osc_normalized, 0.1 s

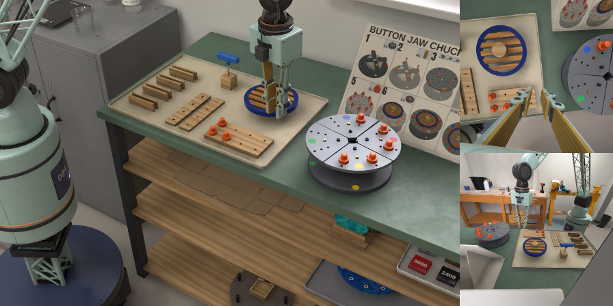R 795 19 136, 2 -1 -100, 70 -71 2, 26. Base. Camera 778 -1314 1025, -7 78 -62, 100 6 -4

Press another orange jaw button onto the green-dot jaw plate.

[-0.148, 0.006, -0.024, 0.000, 0.000, 0.000, 0.70, 0.000, 0.000, 0.000]
